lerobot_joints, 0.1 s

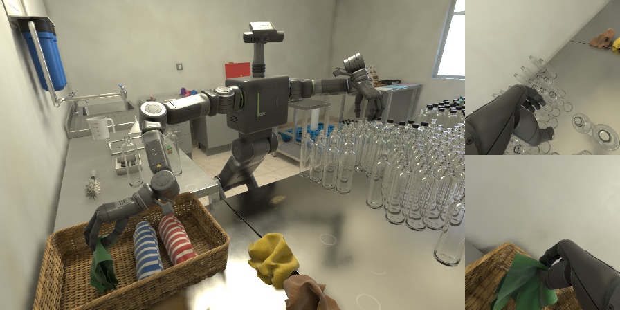R joints 75 86 -101 76 18 -74 114, 329 -819 163, -2 -57 -82, -3 -82 57, 0, tips 17 43 123, 21 58 126, 4 57 126, -13 49 122, -27 52 110. L joints 91 54 -63 121 75 -89 48, 436 183 349, 0 0 -100, -97 26 0, 46, tips 15 -16 124, 21 -78 125, 4 -78 125, -13 -78 122, -27 -80 110. Torso joints 317. Base. Camera 947 -806 604, -77 51 -38, 57 82 -4
{"right_j1.pos": 74.9, "right_j2.pos": 85.6, "right_j3.pos": -101.5, "right_j4.pos": 75.8, "right_j5.pos": 18.3, "right_j6.pos": -73.9, "right_j7.pos": 114.2, "right_grip.pos": 0, "right_thumb_x.pos": 17.1, "right_thumb_y.pos": 43.1, "right_thumb_z.pos": 122.7, "right_index_x.pos": 21.3, "right_index_y.pos": 57.6, "right_index_z.pos": 126.0, "right_middle_x.pos": 4.2, "right_middle_y.pos": 56.7, "right_middle_z.pos": 125.6, "right_ring_x.pos": -12.9, "right_ring_y.pos": 49.5, "right_ring_z.pos": 121.5, "right_little_x.pos": -27.1, "right_little_y.pos": 52.1, "right_little_z.pos": 109.6, "left_j1.pos": 90.6, "left_j2.pos": 54.4, "left_j3.pos": -63.2, "left_j4.pos": 120.9, "left_j5.pos": 74.7, "left_j6.pos": -88.7, "left_j7.pos": 48.4, "left_grip.pos": 48, "left_thumb_x.pos": 14.6, "left_thumb_y.pos": -16.4, "left_thumb_z.pos": 124.2, "left_index_x.pos": 21.1, "left_index_y.pos": -77.6, "left_index_z.pos": 125.2, "left_middle_x.pos": 4.0, "left_middle_y.pos": -77.7, "left_middle_z.pos": 124.9, "left_ring_x.pos": -12.6, "left_ring_y.pos": -77.8, "left_ring_z.pos": 121.7, "left_little_x.pos": -27.1, "left_little_y.pos": -79.7, "left_little_z.pos": 109.7, "t1.pos": 317.4, "forward.pos": 0.0, "left.pos": 0.0, "turn_left.pos": 0.0}

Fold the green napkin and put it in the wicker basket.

{"right_j1.pos": 75.4, "right_j2.pos": 86.8, "right_j3.pos": -100.6, "right_j4.pos": 81.0, "right_j5.pos": 16.9, "right_j6.pos": -78.4, "right_j7.pos": 114.6, "right_grip.pos": 0, "right_thumb_x.pos": 19.1, "right_thumb_y.pos": 67.8, "right_thumb_z.pos": 110.5, "right_index_x.pos": 19.8, "right_index_y.pos": 38.2, "right_index_z.pos": 117.7, "right_middle_x.pos": 4.5, "right_middle_y.pos": 48.2, "right_middle_z.pos": 121.2, "right_ring_x.pos": -12.9, "right_ring_y.pos": 49.8, "right_ring_z.pos": 121.5, "right_little_x.pos": -27.2, "right_little_y.pos": 52.5, "right_little_z.pos": 109.6, "left_j1.pos": 90.6, "left_j2.pos": 54.4, "left_j3.pos": -63.2, "left_j4.pos": 120.9, "left_j5.pos": 74.7, "left_j6.pos": -88.7, "left_j7.pos": 48.4, "left_grip.pos": 48, "left_thumb_x.pos": 14.8, "left_thumb_y.pos": -15.8, "left_thumb_z.pos": 124.2, "left_index_x.pos": 21.1, "left_index_y.pos": -77.5, "left_index_z.pos": 125.2, "left_middle_x.pos": 4.1, "left_middle_y.pos": -77.7, "left_middle_z.pos": 124.9, "left_ring_x.pos": -12.6, "left_ring_y.pos": -78.0, "left_ring_z.pos": 121.7, "left_little_x.pos": -27.0, "left_little_y.pos": -79.8, "left_little_z.pos": 109.7, "t1.pos": 317.4, "forward.pos": 0.1, "left.pos": 0.0, "turn_left.pos": 0.0}
